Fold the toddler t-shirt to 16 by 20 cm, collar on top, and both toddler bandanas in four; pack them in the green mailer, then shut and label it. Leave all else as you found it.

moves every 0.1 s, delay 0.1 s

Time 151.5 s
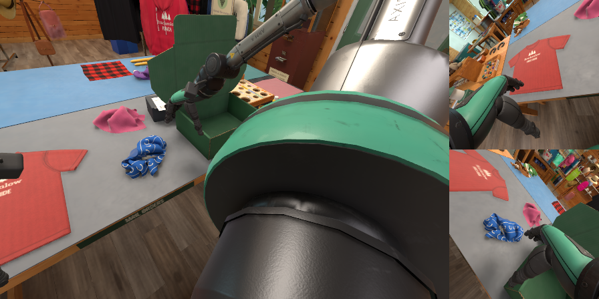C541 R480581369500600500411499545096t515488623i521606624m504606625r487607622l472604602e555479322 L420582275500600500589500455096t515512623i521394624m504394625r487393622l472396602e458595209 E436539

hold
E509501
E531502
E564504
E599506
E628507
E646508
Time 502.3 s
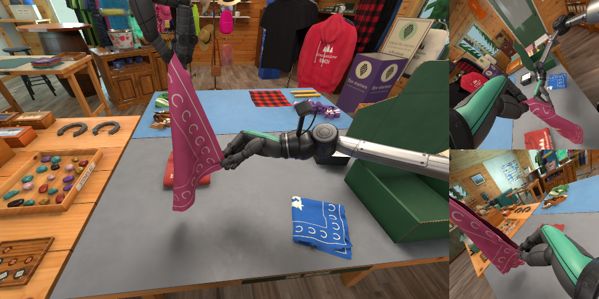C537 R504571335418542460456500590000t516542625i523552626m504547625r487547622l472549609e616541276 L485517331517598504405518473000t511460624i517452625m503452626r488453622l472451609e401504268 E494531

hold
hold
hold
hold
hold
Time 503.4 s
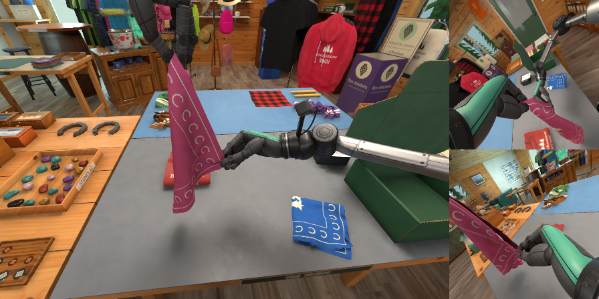C537 R504571335418542460456500590000t517542625i523552626m504547625r487547622l472549609e616541276 L485517331517598504405518473000t511460624i517452625m503452626r488453622l472451609e401504268 E494531

B485501500
B469502500
B455503499
B448504499
B449504499
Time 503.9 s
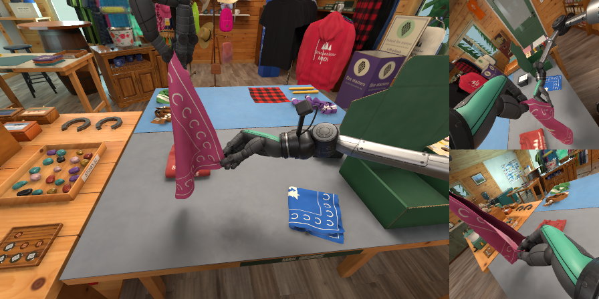C537 R504570335418542460456500590000t517542625i523552626m504547625r487547622l472549609e616541279 L485516331517598504405518473000t511460624i517452625m503452626r488453622l472451609e401504271 E494531

L500500500501500500500 B459503500
B476502500
hold
hold
hold
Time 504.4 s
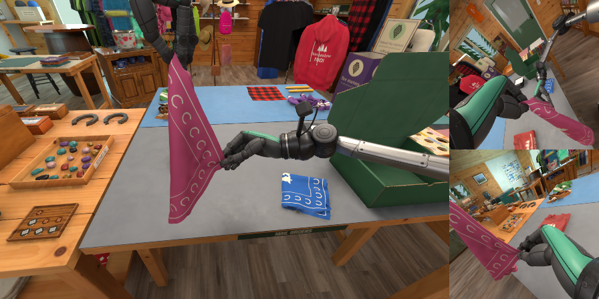C538 R504571335418542460457501590000t517542625i523552626m504547625r487547622l472549609e616541275 L485517331517598505405518473000t511460624i517452625m503452626r488453622l472451609e401503267 E494531

hold
hold
hold
hold
hold
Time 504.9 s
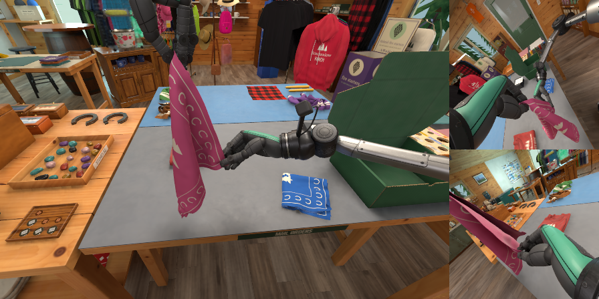C537 R504571335418542461456500590000t517542625i523552626m504547625r487547622l472549609e616541276 L485517331517598505405518473000t511460624i517452625m503452626r488453622l472451609e401504268 E494531

hold
hold
hold
hold
hold
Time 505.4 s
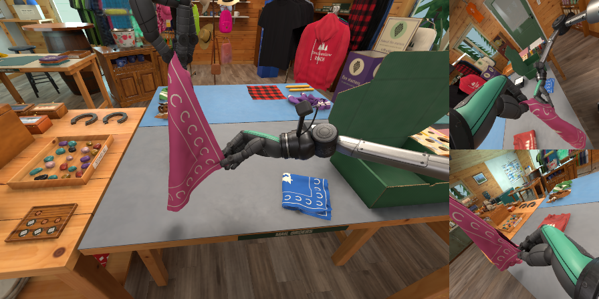C537 R504571335418542460456500590000t517542625i523552626m504547625r487547622l472549609e616541276 L485516331517598505405518473000t511460624i517452625m503452626r488453622l472451609e401504268 E494531

hold
R505494503502500497500 L497500503500496500500
R510488506504500493500 L493500505500492500500
R515483509506500490500 L489500508500489501500
R516482511507501489500 L488501509500488501500
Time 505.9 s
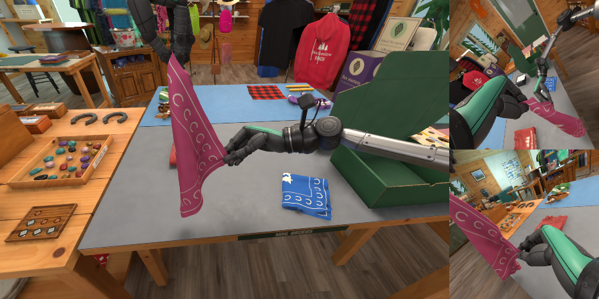C537 R507567337422550463456500590000t517542625i523552626m504547625r487547622l472549609e617537275 L483517333516598506408517465000t511460624i517452625m503453626r488453622l472451609e400503266 E494531

R518480513507501488500 L487502511500486501500
R518478514508500487500 L486503512499484501500
R518477514509500485500 L485504513499483501500
R515477515510500484500 L484505514500482501500e496493490
R512477515510500483500 L484506515500481501500
